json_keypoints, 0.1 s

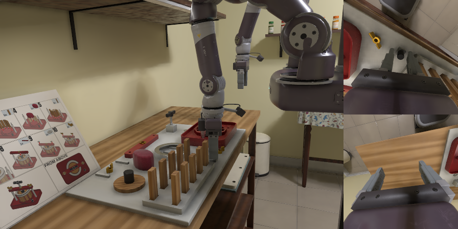R 322 -433 1029, 0 0 -100, 0 100 0, 94. L 309 156 890, 0 0 -100, -31 95 -1, 36. Base. Camera 80 936 1222, 42 -88 -24, -91 -42 -5
{"right": {"points": [322.7, -433.2, 1148.9, 322.5, -490.1, 1028.9, 322.5, -376.1, 1029.0]}, "left": {"points": [308.3, 156.8, 1009.9, 300.2, 182.8, 889.7, 317.6, 129.7, 890.1]}, "base": [0.0, 0.0, 0.000]}

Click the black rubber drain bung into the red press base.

{"right": {"points": [322.9, -432.9, 1148.8, 322.8, -489.9, 1028.8, 322.8, -375.9, 1028.9]}, "left": {"points": [308.5, 156.8, 1010.0, 306.0, 165.7, 889.9, 312.3, 146.7, 890.1]}, "base": [0.1, -0.1, -0.001]}
